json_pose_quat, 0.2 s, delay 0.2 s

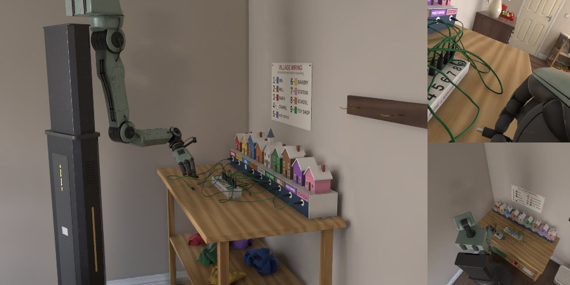R 443 -132 52, 14 -30 -94, -58 -80 17, 0, tips 23 41 128, 25 66 130, 8 54 75, -13 52 67. Base. Camera -1096 -1793 613, 70 69 -17, 70 -71 -2
{"arm": {"position": [0.443, -0.132, 0.052], "rotation": [0.124, 0.941, -0.294, 0.111], "gripper": 0.000, "thumb": [0.023, 0.041, 0.128], "index": [0.025, 0.066, 0.130], "middle": [0.008, 0.054, 0.075], "ring": [-0.013, 0.052, 0.067]}, "base": [0.000, 0.000, 0.000]}

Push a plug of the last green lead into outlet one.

{"arm": {"position": [0.482, -0.133, 0.067], "rotation": [0.152, 0.986, -0.073, 0.004], "thumb": [0.025, 0.058, 0.119], "index": [0.029, 0.048, 0.118], "middle": [0.008, 0.055, 0.075], "ring": [-0.013, 0.051, 0.068]}}
